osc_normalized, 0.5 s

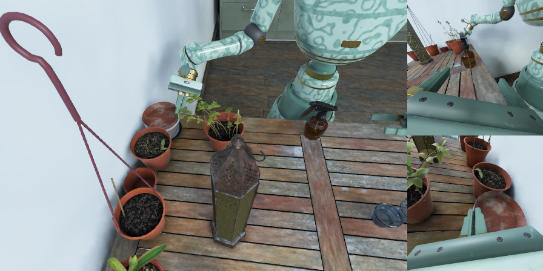R 389 -577 103, 78 -18 -61, 8 -92 38, 4. L 364 111 74, -12 -98 -14, -89 18 -43, 110. Camera 919 -392 676, -60 -12 -79, -12 99 -6

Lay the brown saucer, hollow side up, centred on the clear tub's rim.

[0.002, -0.001, -0.018, 0.004, 0.001, -0.004, 0.93, 0.000, 0.000, 0.000, 0.000, 0.000, 0.000, -1.00]
